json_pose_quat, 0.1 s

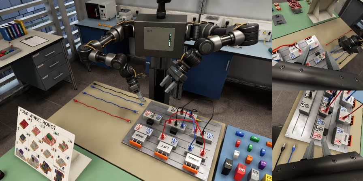R 498 -50 146, 23 49 -84, 91 19 36, 24. L 568 95 316, 39 -60 -70, -84 -54 0, 52. Base. Camera 1378 153 940, -75 -21 -62, -23 97 -4
{"right": {"position": [0.498, -0.050, 0.146], "rotation": [0.055, -0.574, -0.769, -0.276], "gripper": 0.024}, "left": {"position": [0.568, 0.095, 0.316], "rotation": [0.182, 0.810, -0.443, 0.338], "gripper": 0.052}, "base": [0.000, 0.000, 0.000]}

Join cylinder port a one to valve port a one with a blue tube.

{"right": {"position": [0.489, -0.082, 0.116], "rotation": [0.109, -0.686, -0.677, -0.243]}, "left": {"position": [0.522, 0.040, 0.318], "rotation": [0.189, 0.803, -0.457, 0.333], "gripper": 0.055}}
